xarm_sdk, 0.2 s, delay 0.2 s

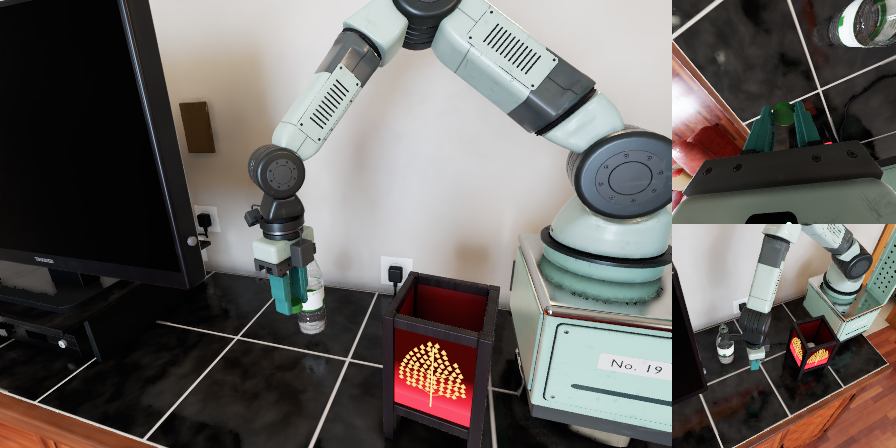R 467 106 177, -1 0 -100, -27 -96 1, 30. Camera 211 559 499, 33 -88 -35, -94 -33 -6
arm.set_servo_cartesian([466.5, 105.8, 177.3, 179.7, 0.3, -15.7])
arm.set_gripper_position(273)

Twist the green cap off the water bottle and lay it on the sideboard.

arm.set_servo_cartesian([460.6, 127.8, 76.1, 179.9, 0.2, -15.7])
arm.set_gripper_position(0)
